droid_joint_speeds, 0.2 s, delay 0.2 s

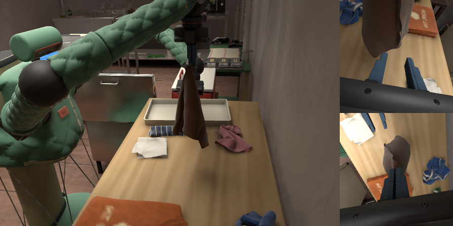R joints 131 39 -103 83 119 -107 -35, 779 -246 467, 0 0 -100, 98 -18 0, 2. L joints 119 26 -114 97 -15 40 -66, 751 -147 248, -14 -81 -57, -98 18 0, 34. Torso joints 504. Base. Camera 799 -1164 746, -10 88 -46, 99 9 -4

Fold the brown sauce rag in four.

[0.00, 0.00, 0.00, 0.00, 0.00, 0.00, 0.00, 1.00, 0.00, 0.00, 0.00, 0.00, 0.00, 0.00, 0.00, 0.69, 0.000, 0.000, 0.000, 0.00]
